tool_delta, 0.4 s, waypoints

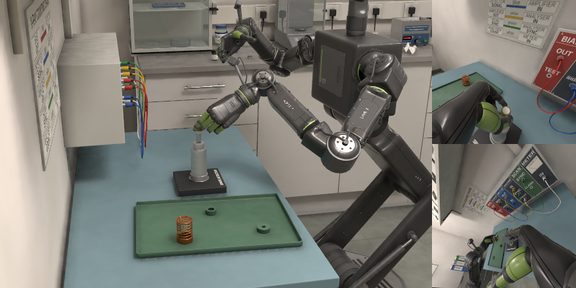R 73 374 1923, 30 6 -95, -92 27 -28, 96, tips 15 -12 123, 21 106 124, 4 106 125, -13 107 122, -28 104 102. L -47 529 1533, -64 69 34, 47 1 88, 10, tips 16 -29 124, 15 -62 126, 7 -45 65, -10 -42 59, -21 -41 53. Base. Camera 1519, 0 36 93, 100 0 0

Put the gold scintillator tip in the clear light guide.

R500500500500500500500 L497500506500498500490t500494499i500506499m500500500r500500500l501500500 B500500500
